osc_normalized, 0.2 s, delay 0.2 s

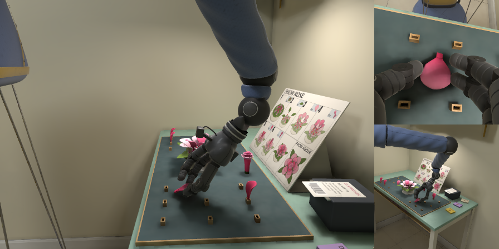R 623 -311 854, -57 27 -78, 23 96 16, 37, tips 0 -30 177, 15 27 178, -15 31 178. Base. Camera 436 -926 1174, 28 93 -23, 96 -29 -2

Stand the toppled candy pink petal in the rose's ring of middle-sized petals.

[0.015, -0.019, 0.169, -0.078, -0.201, 0.043, 0.71, 0.000, 0.000, 0.000, 0.000, 0.000, 0.000, 0.000, 0.000, 0.000, 0.000, 0.000, 0.000]
